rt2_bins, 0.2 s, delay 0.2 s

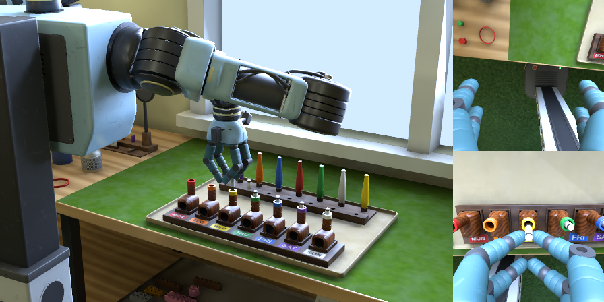R 360 -204 914, 0 -1 -100, -10 -100 1, 5, tips 19 -10 131, 19 11 131, -19 6 129, -19 -8 129. L 323 181 1087, 0 0 -100, 0 -100 0, 112, tips 19 66 131, 19 -66 131, -19 -66 131, -19 66 131. Base. Camera -828 -816 1439, 84 43 -33, 46 -89 -1

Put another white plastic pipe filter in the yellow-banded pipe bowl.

0 128 128 121 128 128 128 255 128 128 128 128 128 128 128 128 128 128 128 128 128 128 128 128 128 128 0 128 128 128 128 128 128 128 128 128 128 128 128 128 128 128
